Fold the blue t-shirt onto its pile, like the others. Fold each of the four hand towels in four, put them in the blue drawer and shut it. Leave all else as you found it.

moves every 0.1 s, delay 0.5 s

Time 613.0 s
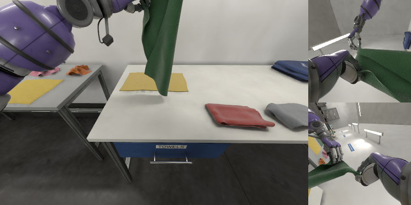C541 R532470369464558573422439510001t518543622i522561626m504557624r488552622e589507283 L492492372539523589430571512001t514461624i521446625m504445625r487439625e409529286 E500540

R509503500494507506500 L491486504490494493500
R509504501494507506500 L492487504489494493500
R509504501494507505500t498511495 L492486504489495493500r499511496
R508505502494507505500 L491485504489495493500
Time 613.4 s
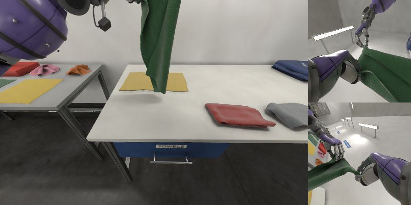C541 R534472369465561571429433522001t519543622i522563627m504557625r488552622e591507282 L491487372538533586436577499001t513462624i521446625m505445625r488438625e410525286 E500540

R508504501495506506500 L491485504490494493500m500505498r499510496
R508505502494507506500 L491484503490493493500
R501505501494506505500t499507498 L501486500490496494500r500503499
R501505501494506505500t498490504i501498500m500502502r500497500 L500485501490496494500t503480492i499511496
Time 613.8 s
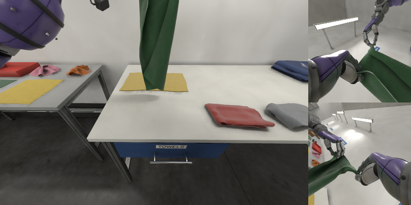C541 R535474369465563569436430532001t519544622i521564627m504557625r488552622e594508280 L491483372537541583442580486001t513462624i521446625m505445625r489438625e412523287 E500540

R500505501494505506500t498494504i501495500m500499502r500495500 L501486501490496494500
R500505502494506506500t498496503r500499500 L501486500490496494500
R499505502495506506500t499499501m500501501 L502486500490497494500m500506497r500501500
R498505501495506506500t500508497i499494498m500498499 L501486500490497494500
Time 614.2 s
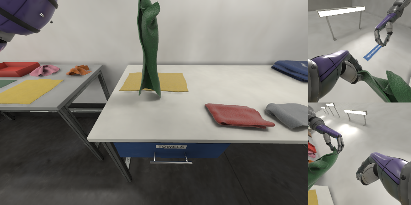C541 R537476370466566566447428545000t517548620i520557625m504552623r488552622e596508278 L489477373536551578452582468001t514461624i521446625m505445625r488448621e416517289 E500540

R499504501495504504500t501515494i499490496m500495498 L502489500492497495500
R500502500497502502500t502517493i499489495m500494497 Lr500501500
Rt501507498i499494498m500498499
Rt501501500i499497499m501500500
